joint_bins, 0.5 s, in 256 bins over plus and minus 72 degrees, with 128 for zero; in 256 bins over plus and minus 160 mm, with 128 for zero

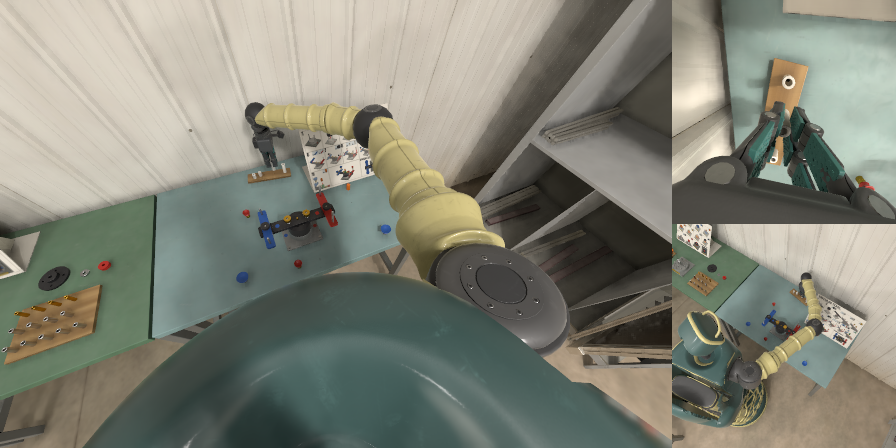R joints 79 29 87 59 86 77 -35, 958 -228 90, 1 0 -100, -92 39 -1, 11. Torso joints 829. Base. Head -33 57. Camera 111 -39 804, 46 -30 -84, -54 -84 0

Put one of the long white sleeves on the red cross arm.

136 151 128 169 128 136 157 0 127 128 128 128 128 128
